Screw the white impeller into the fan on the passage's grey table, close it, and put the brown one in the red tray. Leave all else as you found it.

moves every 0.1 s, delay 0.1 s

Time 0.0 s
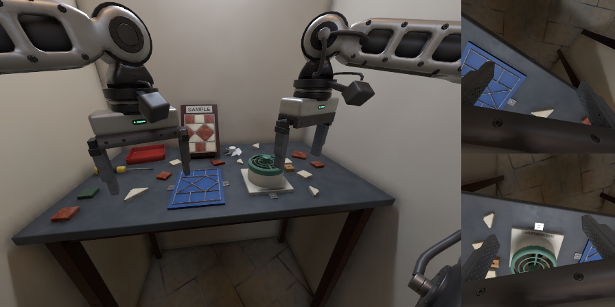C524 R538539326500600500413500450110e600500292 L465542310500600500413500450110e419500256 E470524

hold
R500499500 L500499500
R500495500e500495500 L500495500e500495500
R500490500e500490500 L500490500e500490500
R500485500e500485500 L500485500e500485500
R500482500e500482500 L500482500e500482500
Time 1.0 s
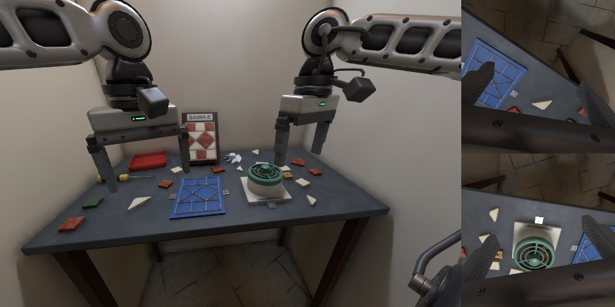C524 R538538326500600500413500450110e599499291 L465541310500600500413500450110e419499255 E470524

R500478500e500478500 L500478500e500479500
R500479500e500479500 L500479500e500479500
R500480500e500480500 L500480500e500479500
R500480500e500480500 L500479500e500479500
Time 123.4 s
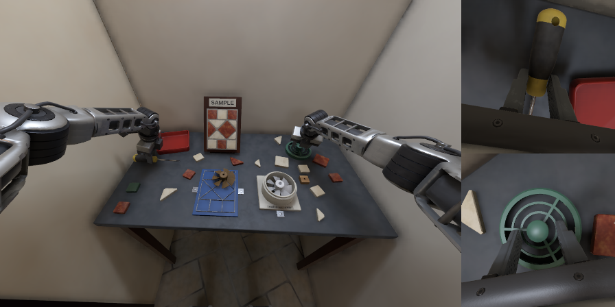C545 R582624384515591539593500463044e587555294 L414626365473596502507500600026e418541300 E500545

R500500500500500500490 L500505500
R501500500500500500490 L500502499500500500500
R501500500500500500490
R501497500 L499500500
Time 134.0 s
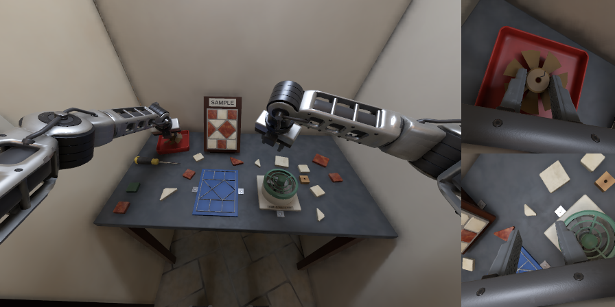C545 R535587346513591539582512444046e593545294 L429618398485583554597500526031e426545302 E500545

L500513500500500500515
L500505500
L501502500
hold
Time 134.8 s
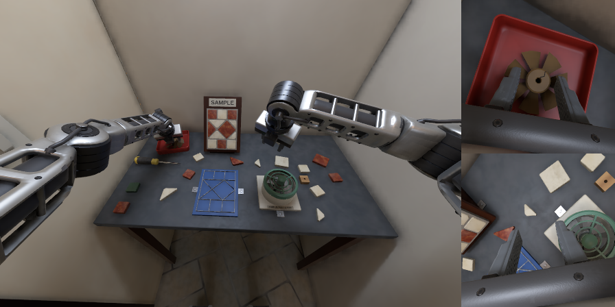C545 R535587346513591539582513444046e593545294 L430621396485583554597501525046e424544302 E500545

L504473481
L506465476e470460491
Re500501500 L506467477e476464491
L504481487
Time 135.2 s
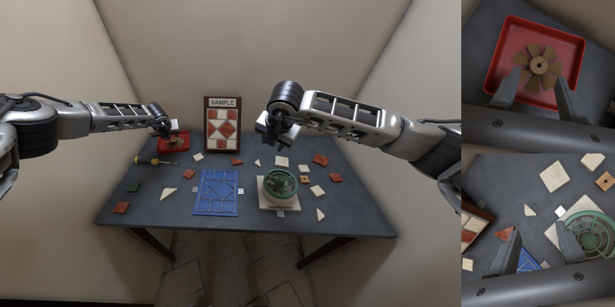C545 R535587346513591539582512444046e593546294 L431610389485582555597501525046e414533299 E500545

hold
hold
L500500500
hold
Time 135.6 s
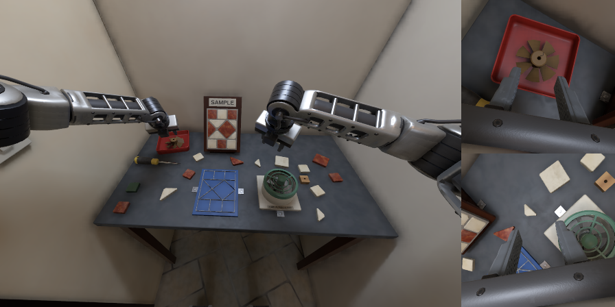C545 R535587346513591539582512444046e593546294 L432606386485583554597501525046e411528298 E500545

hold
hold
hold
hold
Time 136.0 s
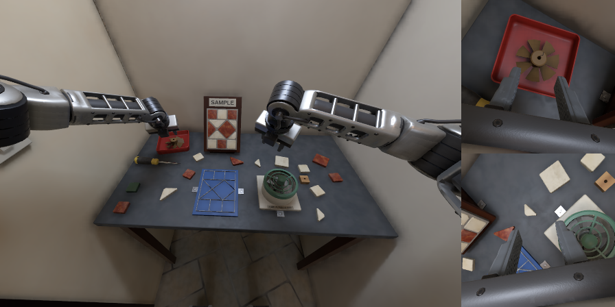C545 R535587346513591539582512444046e593546294 L432605386485583554597501525046e411528298 E500545

hold
hold
hold
hold
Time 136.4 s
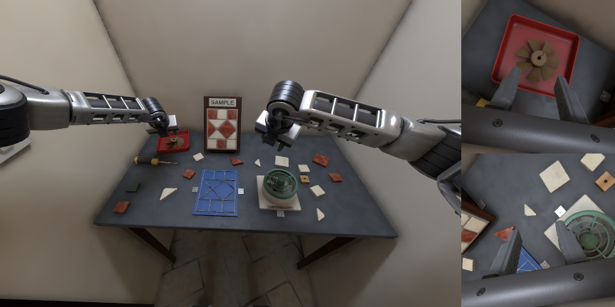C545 R535587346513591540582513444046e593546294 L432605386485583554597501525046e411528298 E500545

done
